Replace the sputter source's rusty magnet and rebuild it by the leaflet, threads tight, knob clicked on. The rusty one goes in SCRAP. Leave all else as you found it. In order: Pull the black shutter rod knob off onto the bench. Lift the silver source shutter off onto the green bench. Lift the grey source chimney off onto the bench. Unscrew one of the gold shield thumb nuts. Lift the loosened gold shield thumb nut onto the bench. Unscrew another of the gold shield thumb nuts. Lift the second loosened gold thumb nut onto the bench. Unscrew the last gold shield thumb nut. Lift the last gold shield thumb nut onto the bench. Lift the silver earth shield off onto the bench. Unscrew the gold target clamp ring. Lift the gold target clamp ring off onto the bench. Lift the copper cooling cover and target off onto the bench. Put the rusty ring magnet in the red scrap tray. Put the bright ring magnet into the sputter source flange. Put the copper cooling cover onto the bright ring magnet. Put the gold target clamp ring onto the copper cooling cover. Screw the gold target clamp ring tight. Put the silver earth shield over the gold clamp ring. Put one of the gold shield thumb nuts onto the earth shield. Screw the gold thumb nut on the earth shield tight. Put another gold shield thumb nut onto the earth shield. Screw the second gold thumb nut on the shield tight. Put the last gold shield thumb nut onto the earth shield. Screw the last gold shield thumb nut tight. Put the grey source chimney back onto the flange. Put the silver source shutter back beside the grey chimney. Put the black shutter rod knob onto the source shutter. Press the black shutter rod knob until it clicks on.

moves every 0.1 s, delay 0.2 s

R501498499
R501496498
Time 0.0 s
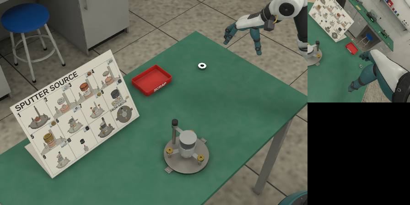C547 R577698502500600499415500553096t515488623i521606624m504606625r487607622l472604602e649711493

R501489498e502490500
R502481498e504482499
R502473498501500501500e505473499
R502472498e505470500
R501471498e505468501
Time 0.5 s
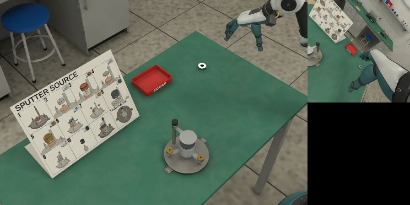C547 R577693502500600500415500553096t515488623i521606624m504606625r487607622l472604602e649707493

R500473499e504470501
R500479499e504476499
R500481499e503478499
R500478498e503476498
R501476498501501500500e503475498
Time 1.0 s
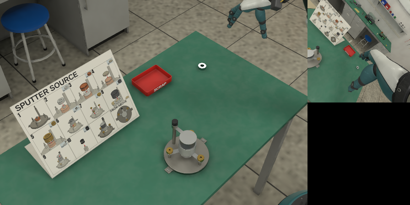C547 R577680502500600500415500553096t515488623i521606624m504606625r487607622l472604602e652692493

R502474498e503476498
R503474497501500501500e502477499
R502478497e502482499
R501488498e502489498
hold
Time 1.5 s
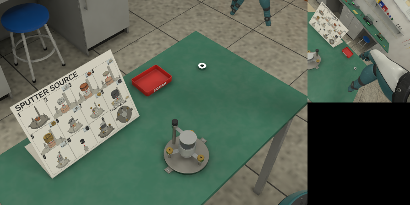C547 R578667502499600501415498553096t515488623i521606624m504606625r487607622l472604602e653679492

R501498498
hold
hold
hold
hold
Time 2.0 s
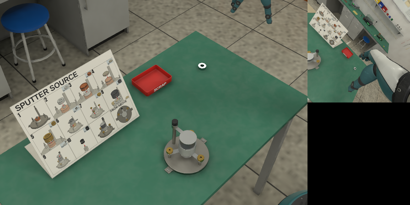C547 R578666502499600501415498553096t515488623i521606624m504606625r487607622l472604602e654677491

Ri501500500r500492501l500499501
Ri502500500m501500500r500462496l502480507
Rm502500500r502438470l505448498
Rm502500500r503449450l507439471
Ri501500500r503477453l505462452
Rl502489465
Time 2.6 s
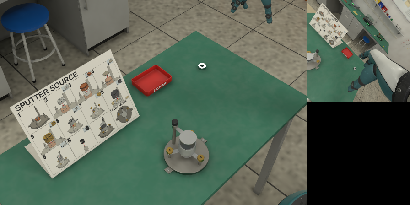C547 R578665502499600501415498553096t515488623i523605624m505606625r487563614l474577609e654676492

Rr500500492l500501484
hold
B500501500
Rl500500499 B501504499
B501509498
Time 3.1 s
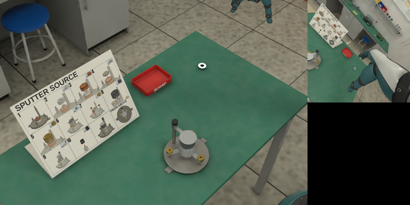C547 R578665502499600501415498553096t515488623i524605624m506606625r490540567l479539561e654676492

B502515498
B503520497
B504525496
B504530495
B505535495
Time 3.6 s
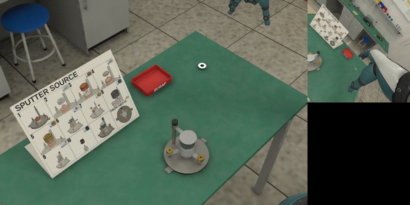C547 R575665498499600501416498554096t515488623i524605624m506606625r490540567l478539560e650676487

B506539494
B507543493
B507546493
B507550492
B508555491
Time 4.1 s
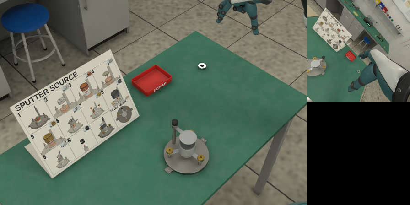C547 R563665486499600501417498556096t515488623i524605624m506606625r490540567l478539560e638676474

B509558491
B509561491
B510564490
B510566489
B511568489
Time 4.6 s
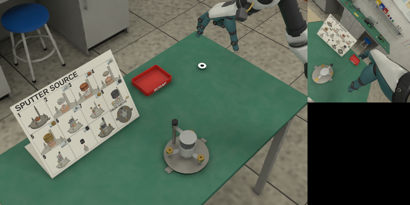C547 R545665468499600501419498558096t515488623i524605624m506606625r490540567l478539560e620676453

B511571489
B511573489
B511574488
B512574488
B512576489
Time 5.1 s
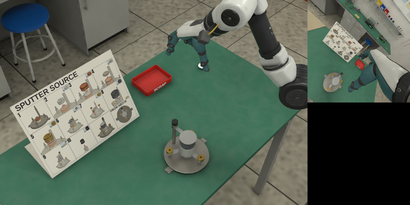C547 R522665447499600501421498562096t515488623i524605624m506606625r490540567l478539560e596676429

B511576489
B512576489
B513578488
B511573487
B510570488
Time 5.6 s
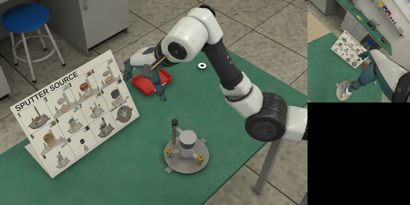C547 R492667421500600502424499565096t515488623i524605624m506606625r490540567l478539560e569675402

B510568489
B512570487
B511568489
B508564490
B508561491
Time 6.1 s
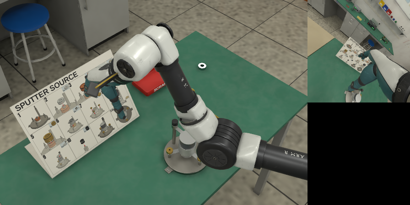C547 R469667408499600500427499569096t515488623i524605624m506606625r490540567l478539560e542678380

B509558491
B509554492
B508553493
B508548493
B507541493
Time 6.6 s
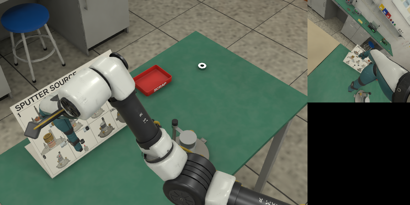C547 R447664384500600503429498571096t515488623i524605624m506606625r490540567l478539560e520676364

B506536494
B504534494
B504530495
B503525496
B503520497
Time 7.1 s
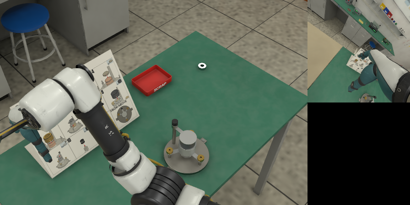C547 R432665378499600501431499572096t515488623i524605624m506606625r490540567l478539560e502676349

B502514498
B502509498
B501505499
hold
hold
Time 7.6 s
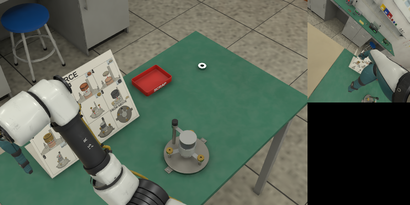C547 R424666374499600501432499573096t515488623i524605624m506606625r490540567l478539560e495676344

hold
hold
hold
hold
hold
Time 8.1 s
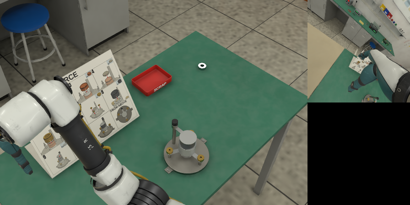C547 R425665373499600501432498573096t515488623i524605624m506606625r490540567l478539560e495676344

hold
B502495499
B505486497
B508479496
B506483497
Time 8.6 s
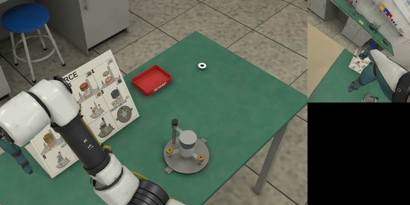C547 R425665373499600502432498573096t515488623i524605624m506606625r490540567l478539560e495676345

hold
hold
hold
hold
hold
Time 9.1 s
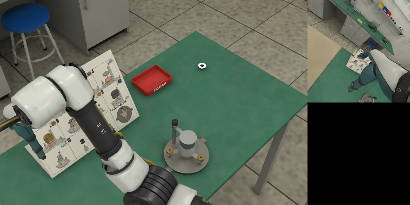C547 R429665381499600501433498574096t515488623i524605624m506606625r490540567l478539560e499676351

hold
hold
hold
hold
hold
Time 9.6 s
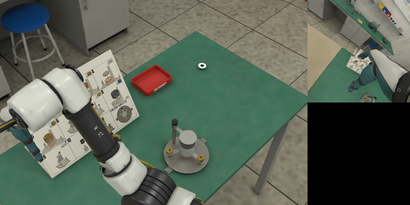C547 R429665381499600501433498574096t515488623i524605624m506606625r490540567l478539560e499676351

hold
R500499500
R501501503500502501500
R501504507500504502500
R501507511500507503500
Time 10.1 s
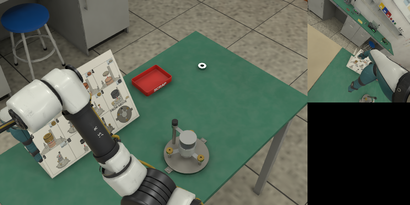C547 R429665381499600502433498574096t515488623i524605624m506606625r490540567l478539560e499676351

R500510515500509503500
R501513519500511504500
R502517523500513506500
R504520527500515507500
R506522531501517508500
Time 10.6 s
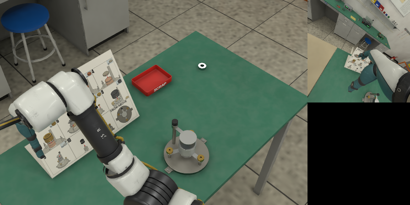C547 R429671389493600502445495584096t515488623i524605624m506606625r490540567l478539560e500680352

R508525534502519508500
R510528537502521509500
R514531539503522510500
R518533541505523510500
R523535543506524511500
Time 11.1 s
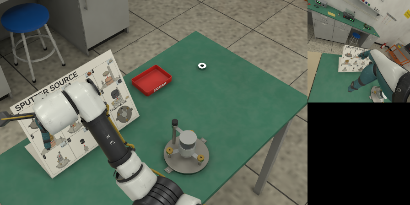C547 R432685408479598508478487597096t515488623i524605624m506606625r490540567l478539560e504692355

R527535543508524512500
R531534544511523512500
R535531544514523512500
R539525543517522513500
R543516543521519513500
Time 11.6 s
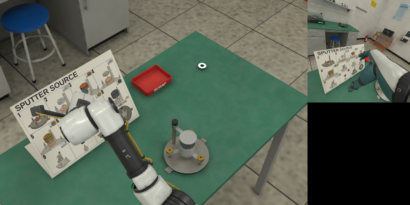C547 R445703433468589533523474594096t515488623i524605624m506606625r490540567l478539560e513710357

R542504542526515512500
R538491538529511511500
R530479531531506509500
R523468525532501506500
R516462519531496503500
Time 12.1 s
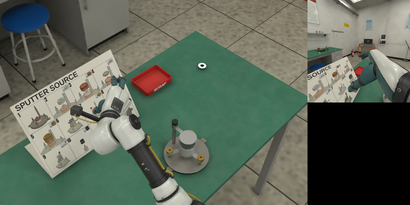C547 R466706457465557574555449566096t515488623i524605624m506606625r490540567l478539560e526725357

R509459513530492500500
R503461507528490497500
R497463503526487495500
R493467499524485492500
R490473495521483490500
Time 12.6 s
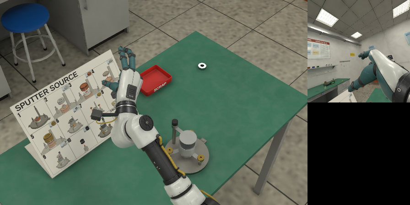C547 R471685466453512588550422537096t515488623i524605624m506606625r490540567l478539560e535729361

R488480492518482488500
R487488491516482485500
R487497491512482483500
R488506492508482480500
R492513492505483479500
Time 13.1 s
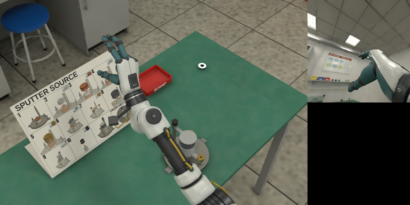C547 R464675463429498571522404519096t515488623i524605624m506606625r490540567l478539560e542728367

R495520494501485478500
R499526496498486476500
R505530499496489476500
R511534501493491475500
R516536502491494475500
